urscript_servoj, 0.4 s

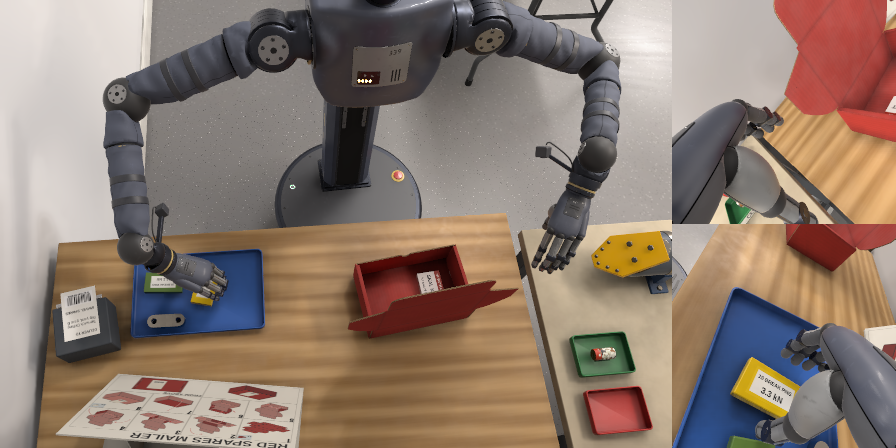R joints 27 75 -44 82 117 -65 -83, 437 -445 48, -2 -1 -100, 31 95 -1, 75, tips 15 2 124, 21 93 126, 4 92 125, -13 92 122, -28 93 108. L joints 7 67 -3 118 75 -52 -4, 504 313 202, 22 -14 -97, -83 49 -26, 96, tips 15 12 123, 21 -106 124, 4 -106 125, -13 -106 122, -28 -104 102. Torso joints 699. Base. Camera 923 -246 1383, -40 9 -91, 14 99 4
servoj([0.4753, 1.3123, -0.7656, 1.4324, 2.0350, -1.1368, -1.4554]) # right
rq_move(56) # right
set_thumb([0.015, 0.002, 0.124]) # right
set_index([0.021, 0.093, 0.126]) # right
set_middle([0.004, 0.092, 0.125]) # right
set_ring([-0.013, 0.092, 0.122]) # right
set_little([-0.028, 0.093, 0.108]) # right
servoj([0.1250, 1.1769, -0.0606, 2.0582, 1.3124, -0.9042, -0.0644]) # left
rq_move(0) # left
set_thumb([0.015, 0.012, 0.123]) # left
set_index([0.021, -0.106, 0.124]) # left
set_middle([0.004, -0.106, 0.125]) # left
set_ring([-0.013, -0.106, 0.122]) # left
set_little([-0.028, -0.104, 0.102]) # left
set_torso([0.699])
set_base([0.000, 0.000, 0.0000])

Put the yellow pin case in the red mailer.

servoj([0.4491, 1.2590, -0.7741, 1.3760, 2.0166, -1.1120, -1.4984]) # right
rq_move(76) # right
set_thumb([0.015, 0.009, 0.124]) # right
set_index([0.021, 0.088, 0.126]) # right
set_middle([0.004, 0.087, 0.125]) # right
set_ring([-0.013, 0.088, 0.122]) # right
set_little([-0.028, 0.090, 0.109]) # right
servoj([0.1272, 1.1767, -0.0619, 2.0579, 1.3124, -0.9053, -0.0640]) # left
set_little([-0.028, -0.104, 0.103]) # left
set_base([0.000, 0.000, 0.0004])
